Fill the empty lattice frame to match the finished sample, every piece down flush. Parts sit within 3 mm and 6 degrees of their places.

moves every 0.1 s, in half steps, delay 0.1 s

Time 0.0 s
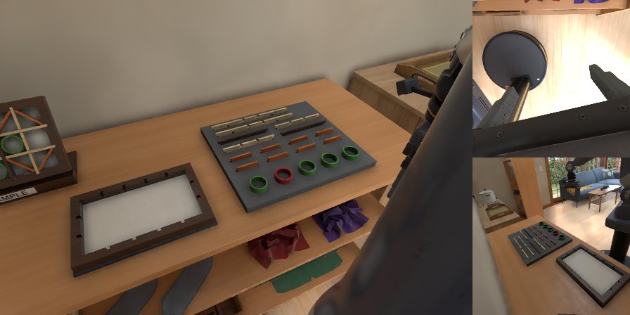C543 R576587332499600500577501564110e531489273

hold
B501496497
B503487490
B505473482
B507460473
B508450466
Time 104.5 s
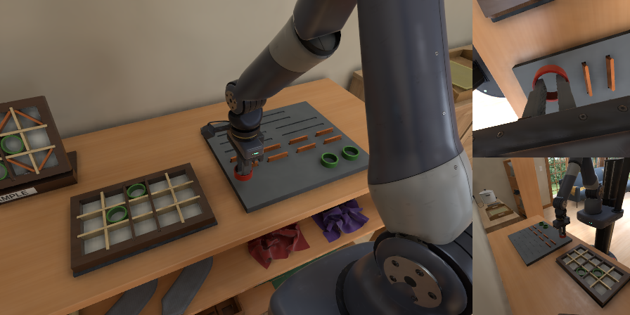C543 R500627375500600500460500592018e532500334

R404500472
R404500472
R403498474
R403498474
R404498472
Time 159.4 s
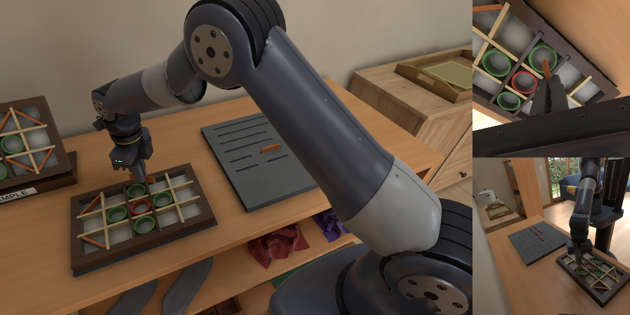C543 R432628370501600500521500598005e494527332

R422518472500520502500
R447524480500518502500
R470524487500516502500
R487520495500512502500
R498512500
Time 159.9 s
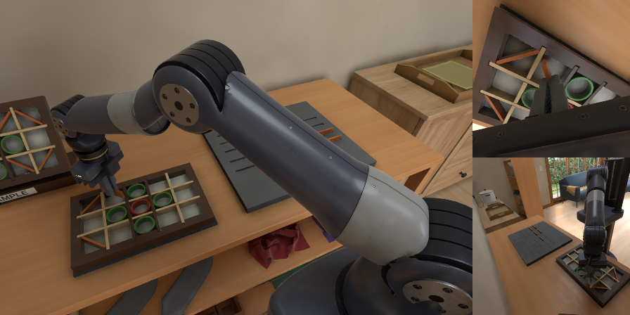C543 R418634365500600499536501593005e486539330

R502506498
hold
R502498498
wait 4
R502500500
R502504500
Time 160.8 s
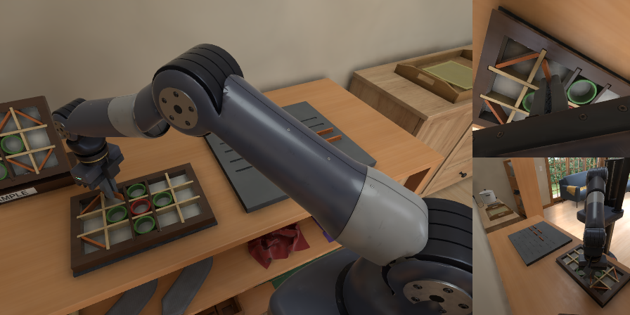C543 R418635365500600499536501593005e486540330

R502508500
R500508500
R502508500
R502508498
R502510498
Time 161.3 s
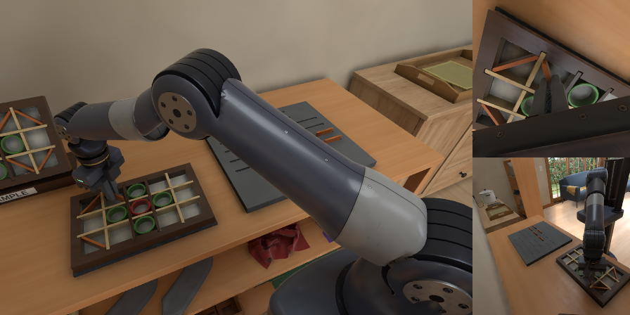C543 R418638365500600499536501593005e485542331

R502510498
R502510498
R502510498
R502508498
R502506500
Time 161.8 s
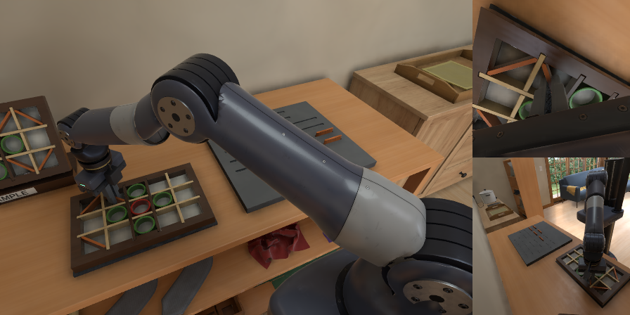C543 R418641365500600499536501593005e485543331

hold
hold
R502502498502500500517
R502500498
hold
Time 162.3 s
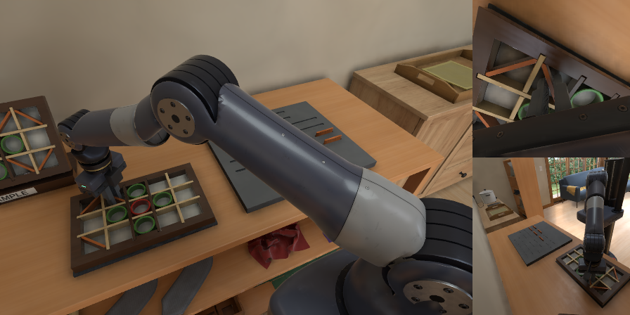C543 R418642365500600500536500593016e485544331

R502490500
R502470500
R506450501
R528450511500496500500
R554464523500490500500
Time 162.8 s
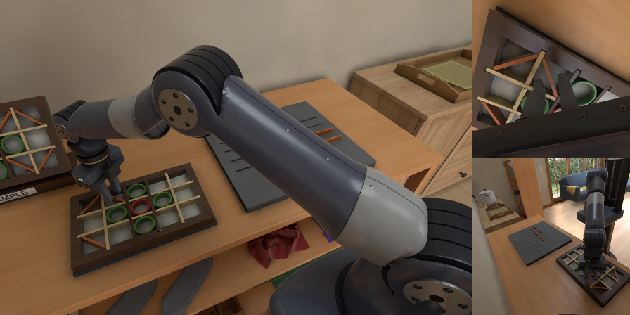C543 R420634366500600500535500594022e487537331

R578480534500486500500
R592490539500484500500
R597496543500482500500
R597498543500482500500
R597498543500482498500
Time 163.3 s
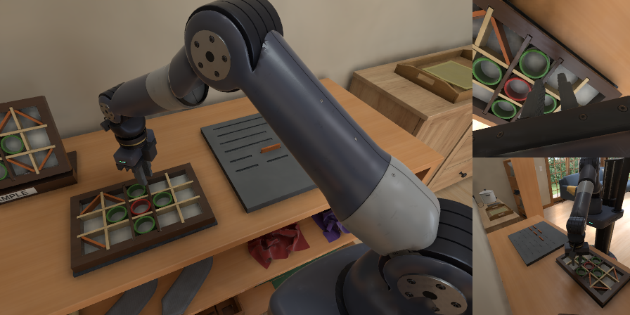C543 R441631376500600500522500597022e497526335

R599498543500480498500
R599498543500480500500
R597498543500482500500
R597498543500482498500
R595498540500482498500
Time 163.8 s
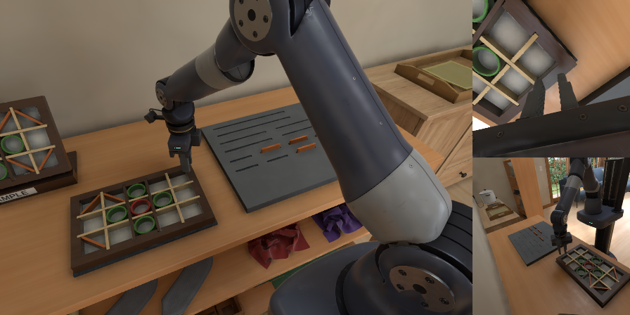C543 R469631389500600500503500600022e513517343

R597498541500482500500
R599498543500482500500
R597498543500482500500
R597498543502482498500
R597498543502482498500
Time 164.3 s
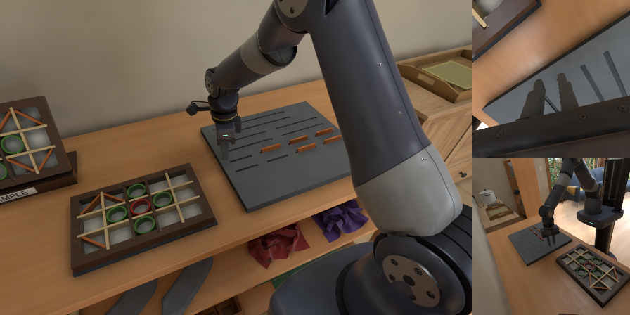C543 R493631400500600499487501599022e524513348

R597500541500482500500
R597500543500482500500
R593500542500482498500
R580504535500480498500
R564508527500482500500
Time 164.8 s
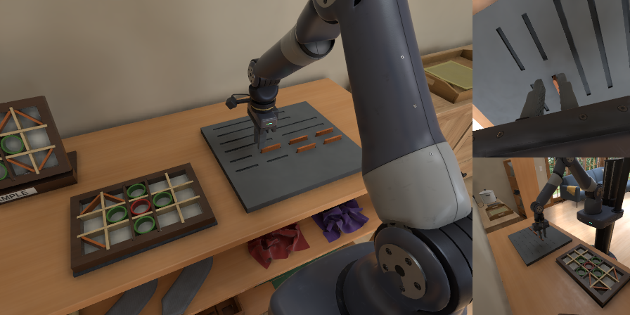C543 R520632412500600500468500595022e539513355

R540512515500486500500
R523512507502490500500
R509506504502494498500
hold
R500500498500500500500
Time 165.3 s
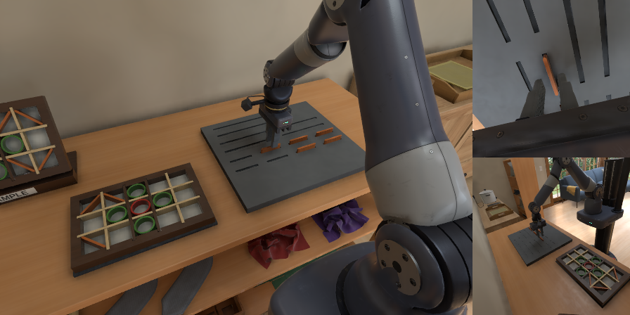C543 R526634415500600500460500592022e542515357

hold
R500498498
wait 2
R500516498
R500532498
R500528498
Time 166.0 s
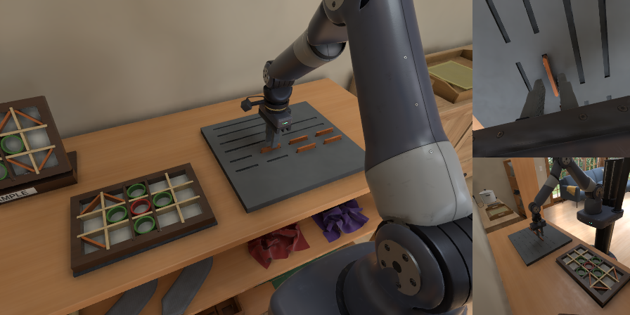C543 R526635415500600500460500592022e542516358

R500516500
hold
hold
hold
R502498498500500500478
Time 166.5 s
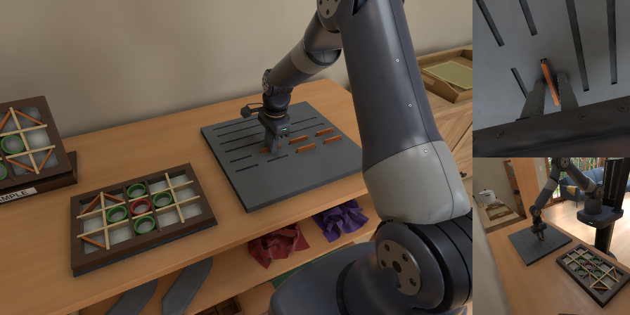C543 R526640415500600500460500592022e541518360

hold
hold
R500500498
hold
hold
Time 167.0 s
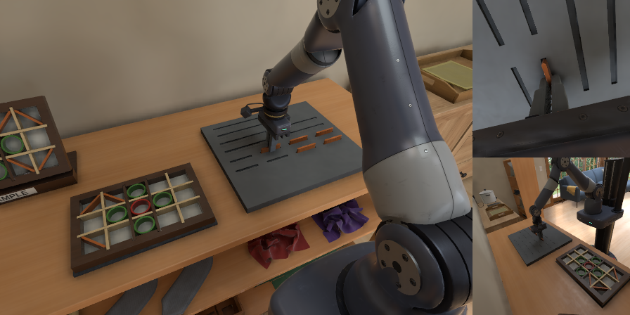C543 R526640415500600500460500592005e541518360

hold
R500496498
R500486498
R498472498
R488456489
R475446476
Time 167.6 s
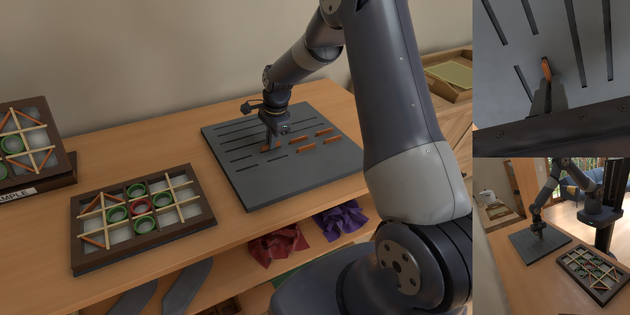C543 R525635414500600500460500592005e541515357

R452454458500496500500
R433470444498490502500
R422486437498486502500
R420494437500482500500
R420498435500480500500
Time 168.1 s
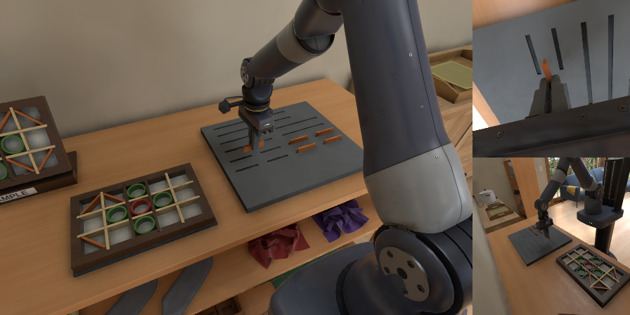C543 R507628400500600500451500587005e533508347

R420498435500482502500
R420498437500482502500
R420500435500482500500
R420500435500482500500
R420498437500482502500
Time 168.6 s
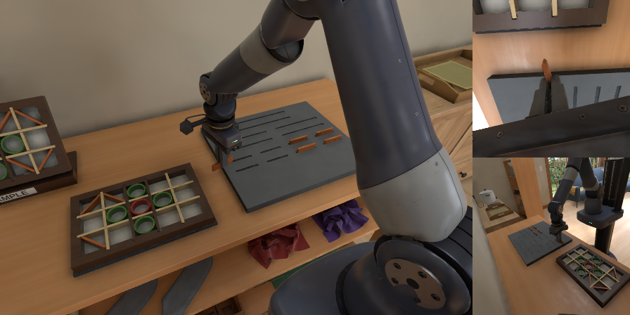C543 R487628384500600500438500579005e524507339

R420498437500480502500
R422500437500480500500
R420500435498482500500
R420498435498482502500
R420498435500482502500
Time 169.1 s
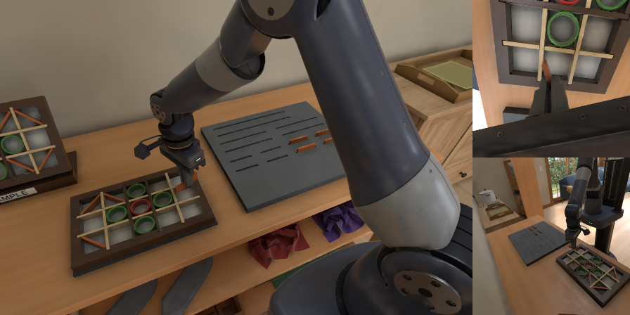C543 R462628365500600499424501565005e511509329

R420498437500482502500
R420498437500482502500
R422498437500482500500
R422502435500480500500
R424508438500480502500
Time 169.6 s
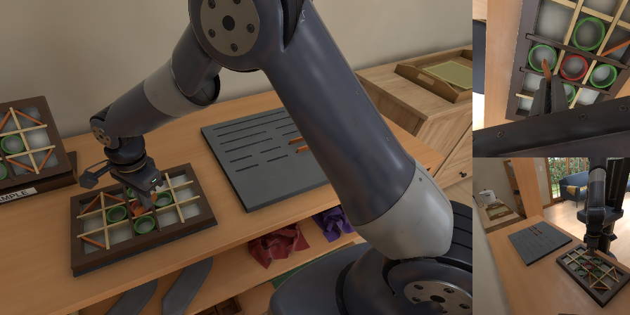C543 R440628347501600500414501550005e499515320

R440518449500482502500
R457526464500482502500
R476526480500486500500
R492522492500490500500
R498512498
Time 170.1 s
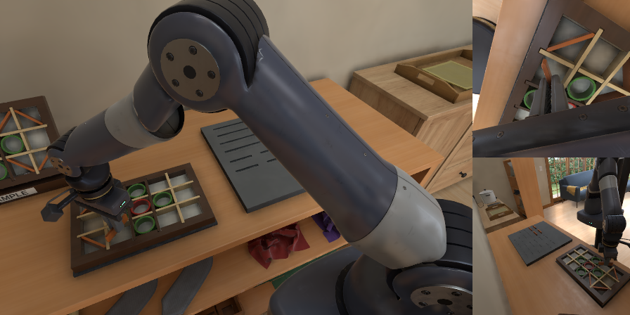C543 R430634339501600500408501538005e492521316

R502506498
hold
hold
R502498500
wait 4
R504498501
hold
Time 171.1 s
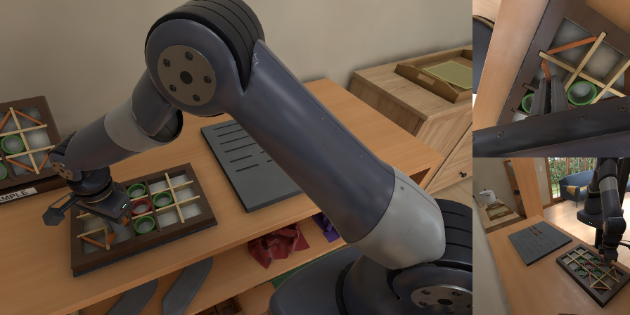C543 R429635339500600500407500537005e491522317

hold
hold
hold
R502502498
R502506498
R502510498
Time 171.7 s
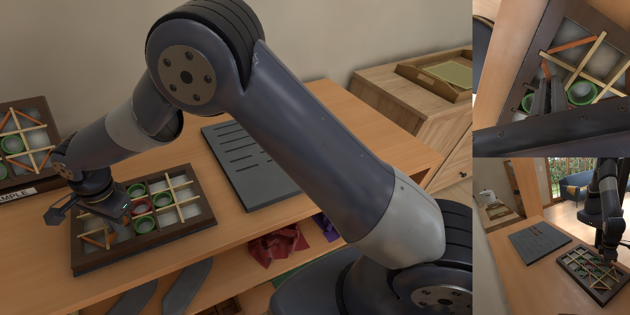C543 R430636339500600500407500537005e491522317

R502510500
R502510500
R500510500
R500510500
R502510498
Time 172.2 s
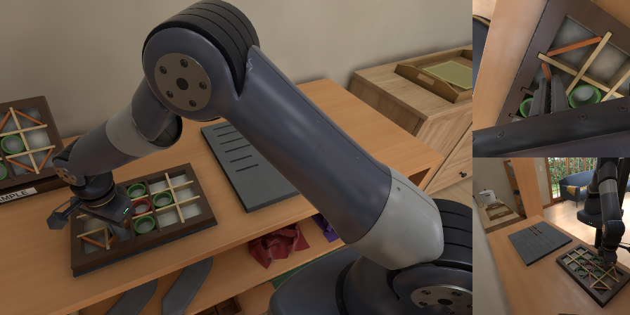C543 R430639339500600500407500537005e490524317

R502510498
R502510498
R502506500
R502504500
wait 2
R502502500500500500517
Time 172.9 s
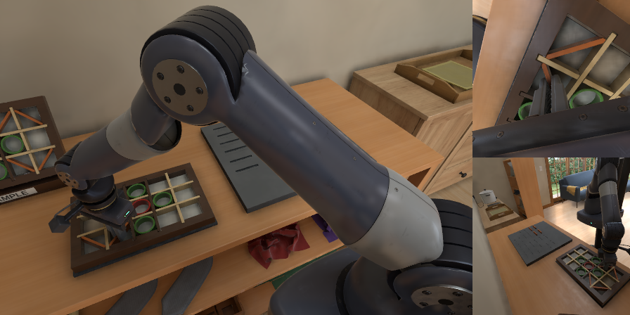C543 R430641339500600500407500537005e489526317

hold
R502498500
R502490500
R504470499
R508450502
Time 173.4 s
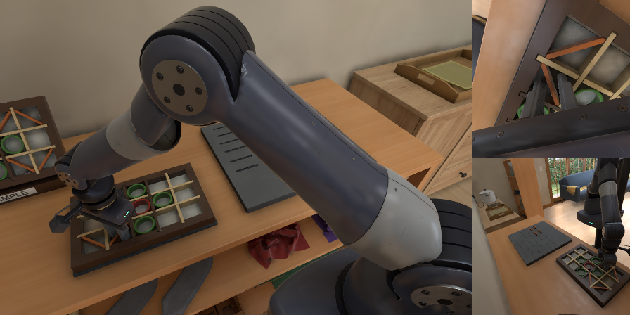C543 R430640339501600500407501537022e490524317

R527450514500504502500
R551466530500508500500
R572482543500512500500
R587490552500514500500
R596496557500516500500
